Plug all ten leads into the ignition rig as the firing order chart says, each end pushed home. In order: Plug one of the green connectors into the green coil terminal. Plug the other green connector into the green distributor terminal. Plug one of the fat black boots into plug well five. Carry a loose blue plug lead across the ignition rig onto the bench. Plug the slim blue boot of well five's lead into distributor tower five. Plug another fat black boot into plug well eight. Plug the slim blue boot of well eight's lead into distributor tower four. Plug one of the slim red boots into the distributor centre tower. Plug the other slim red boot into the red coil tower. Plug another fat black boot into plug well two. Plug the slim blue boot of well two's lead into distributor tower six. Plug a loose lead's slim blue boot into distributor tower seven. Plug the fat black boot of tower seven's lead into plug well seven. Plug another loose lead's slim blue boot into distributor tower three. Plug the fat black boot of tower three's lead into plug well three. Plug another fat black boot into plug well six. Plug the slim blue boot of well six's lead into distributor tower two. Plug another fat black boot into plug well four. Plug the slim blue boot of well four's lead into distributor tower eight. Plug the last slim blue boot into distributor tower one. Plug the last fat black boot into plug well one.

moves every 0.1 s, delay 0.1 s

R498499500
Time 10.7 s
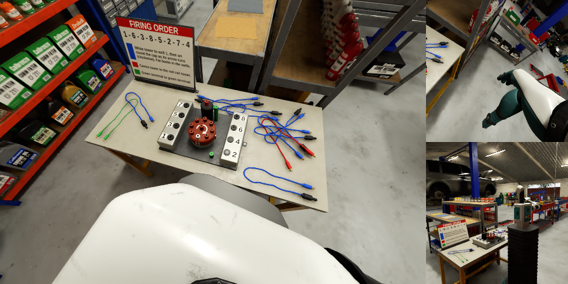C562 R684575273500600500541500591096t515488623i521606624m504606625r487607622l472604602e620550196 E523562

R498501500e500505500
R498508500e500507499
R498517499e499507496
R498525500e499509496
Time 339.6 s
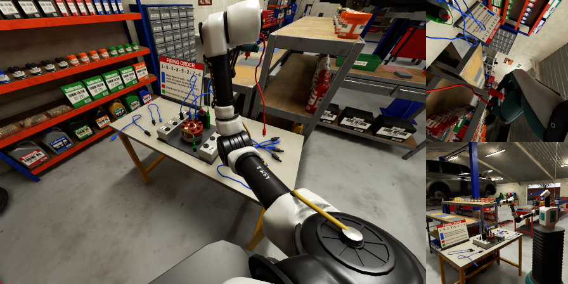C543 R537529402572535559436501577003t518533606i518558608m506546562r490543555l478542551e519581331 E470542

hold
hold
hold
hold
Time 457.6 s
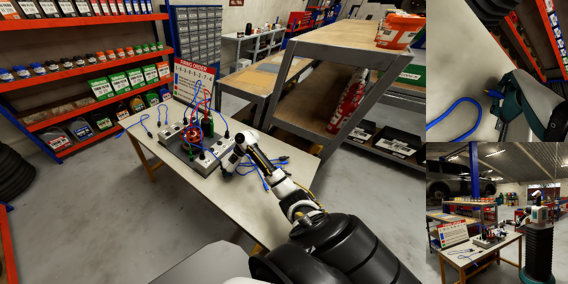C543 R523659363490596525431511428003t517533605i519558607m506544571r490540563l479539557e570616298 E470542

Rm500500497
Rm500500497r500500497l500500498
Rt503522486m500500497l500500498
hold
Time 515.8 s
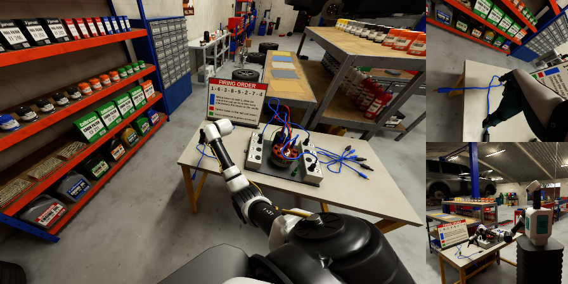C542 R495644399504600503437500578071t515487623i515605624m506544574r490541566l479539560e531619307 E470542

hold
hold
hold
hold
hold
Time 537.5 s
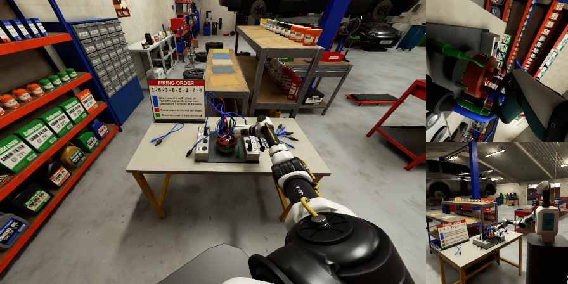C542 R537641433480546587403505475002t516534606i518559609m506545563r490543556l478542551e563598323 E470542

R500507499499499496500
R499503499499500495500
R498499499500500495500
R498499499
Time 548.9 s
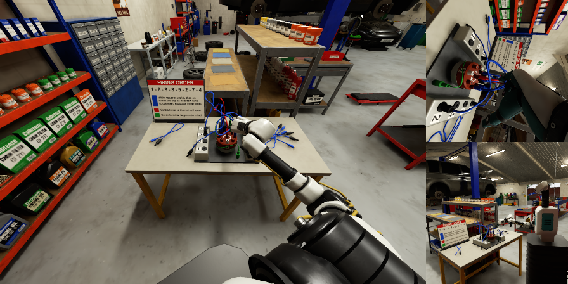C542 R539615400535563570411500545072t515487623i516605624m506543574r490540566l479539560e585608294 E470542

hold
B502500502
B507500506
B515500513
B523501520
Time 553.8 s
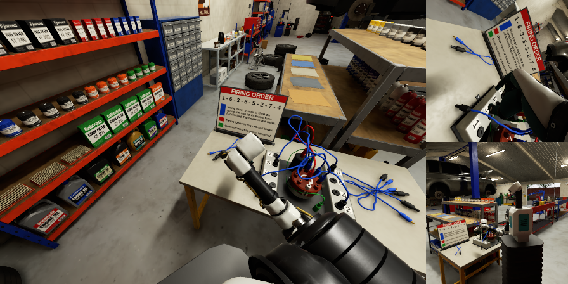C542 R546630363533594501504497600023t515520624i515574625m506543574r491540566l479539560e570625282 E470542

R505520491498506502500
R502513496
hold
hold
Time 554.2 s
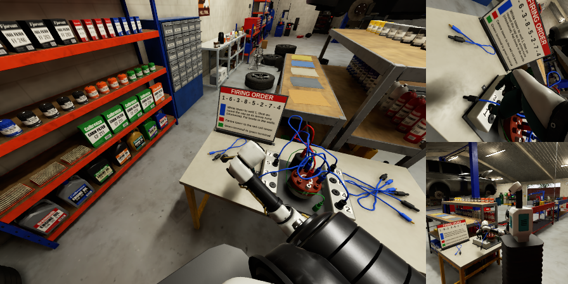C542 R548636359530595496513500599023t515520624i515574625m506543574r491540566l479539560e572625278 E470542

hold
hold
R496505505499500500500t500501500
R495512511497500501500t501507499i501494499m500500499r499500499l500500499
R496520515494500503500t500501500i500500501m499500500r499500500l501500500
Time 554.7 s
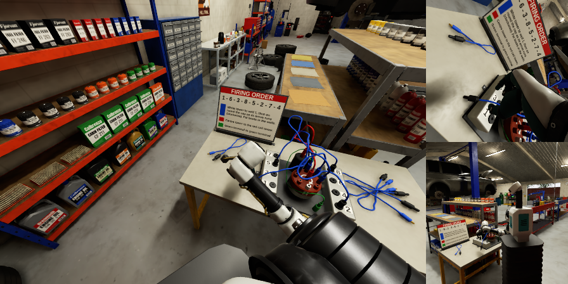C542 R548638360530595495513501599023t515521624i515574625m506543574r491540566l479539560e569626279 E470542

R501524516493500505500t501508499i501493499m500500499r500500499l500500499
R511528510492501507500t499498501i499501501m500500501r500500501l500500501
R519529503492502507500t500498501
R517525499
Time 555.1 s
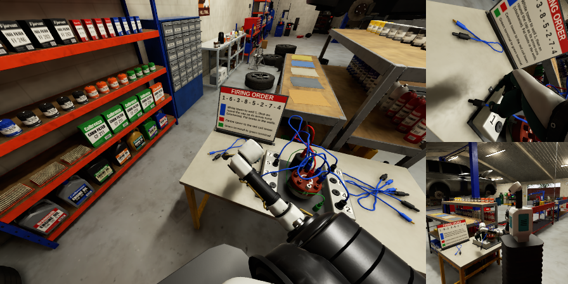C542 R550649365523596485513513598016t515525624i516570625m506543574r490540566l479539559e578620282 E470542

R509518500498501502500t500498500i500501500
R502509500
R499502500
hold
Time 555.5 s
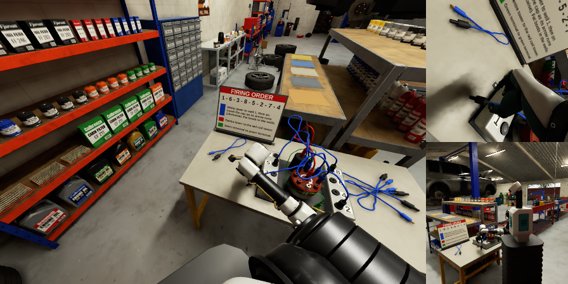C542 R553656365519596481514516598020t515522624i515572626m506543575r490540566l479539560e580619281 E470542

hold
hold
hold
R500508494503496501500
R500517490506492502500
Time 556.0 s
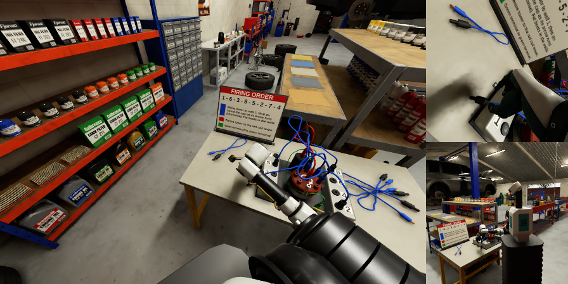C542 R554656365519596482513516598021t515522624i515572626m506543575r490540566l479539560e581619279 E470542

R501525488506493502500
R501526492504495501500
R501524495
R501517498501499500500
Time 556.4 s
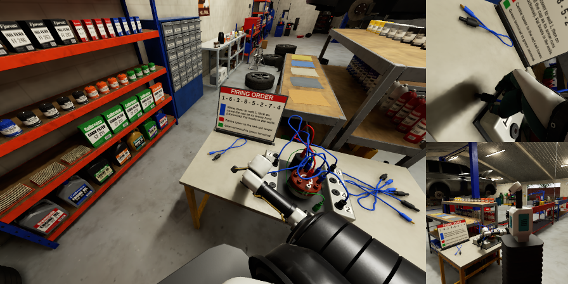C542 R554666362519598490504509599021t515522624i515572626m506543575r490540566l479539560e583620271 E470542

R500509499
hold
hold
R499499500t500505500i500494500
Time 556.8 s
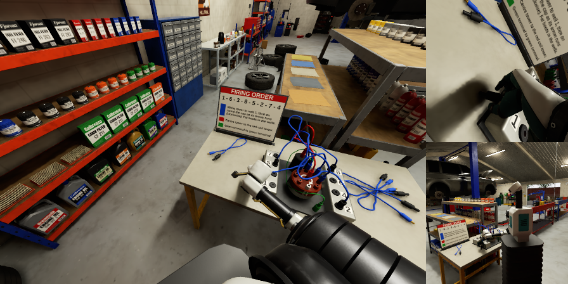C542 R555670361519598491504509600021t515522624i515572626m506543575r490540566l479539560e582621270 E470542

hold
Rt500505500i500494500
Rt500504500i500493500
Rt500504500i500494500
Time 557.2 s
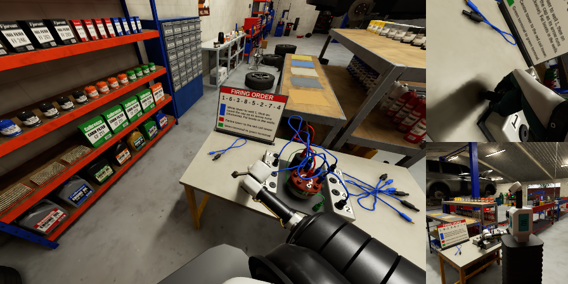C542 R555670361519598491504509600012t515527624i515565626m506543575r490540566l479539560e582621270 E470542

Rt500504500i501493500
Rt500507498i501491497m500500499r500500499l500500499
Rt502524491i504475489m500500497r500500497l500500497
Rt505539481i508462478l501500497
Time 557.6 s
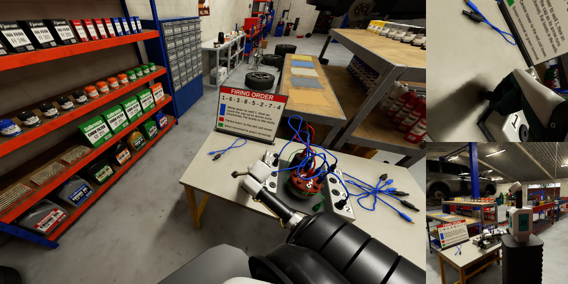C542 R555670361519598491504509600008t515528624i515561625m506544574r490540565l478539559e582621270 E470542

Rt506544477i509460475m500500497r500500497
Ri509460475m500500497r500500497l501501497
Rm500500497
Ri509459475m500500497r500500497
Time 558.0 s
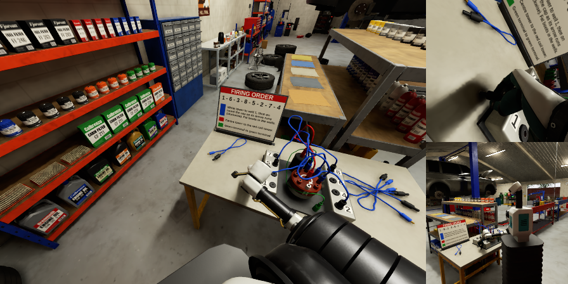C542 R555670361519598491504509600006t515531624i515561625m506544570r490540562l479540555e582621270 E470542

Rt506541478i509458474m500500497r500500497l500500498
hold
Rm500500497r500501497l500500498
hold
Rm500500497l500501498
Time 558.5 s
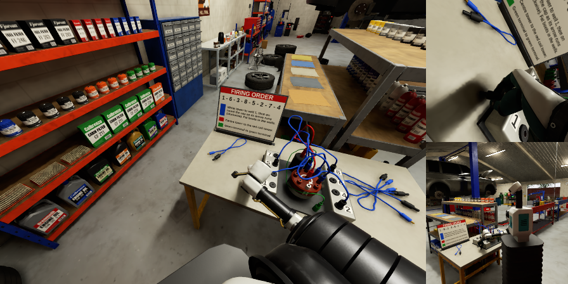C542 R555670361519598491504509600006t515531623i516562625m506544566r490541557l479540553e582621270 E470542

hold
Rm500501498r500501499
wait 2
R495488503m500500499r499501499l500501499
R491477507
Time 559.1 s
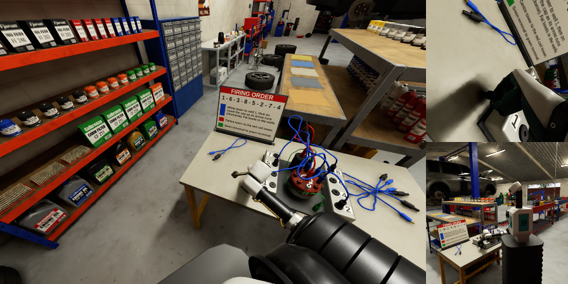C542 R554669361519598490504509600007t515532623i516562625m507545563r490542556l478541551e582621270 E470542

R487465516501500498500
R486461524501501495500
R485462534501501492500
R487468541500500490500
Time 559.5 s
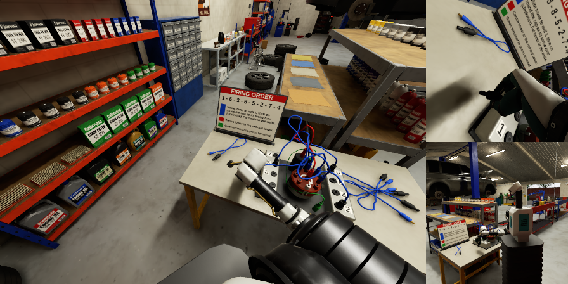C542 R550655371524597492505507600006t515532623i516562625m507545563r490542556l478542551e573623281 E470542

R492471544499500488500
R500471543499500487500
R513469538500500487500
R524470532501501488500
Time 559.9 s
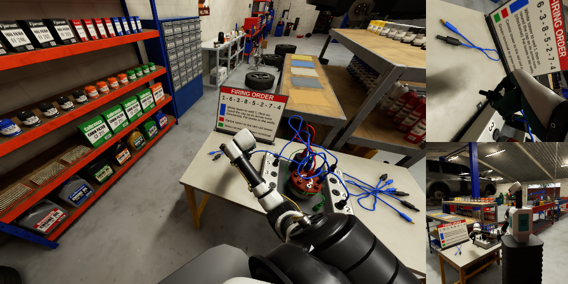C542 R551643388540591490507508599007t515531623i516562625m507545563r490542556l478542551e556622297 E470542

R534471526501502488500
R540474521502503488500
R544481516502504487500
R547489511502505486500
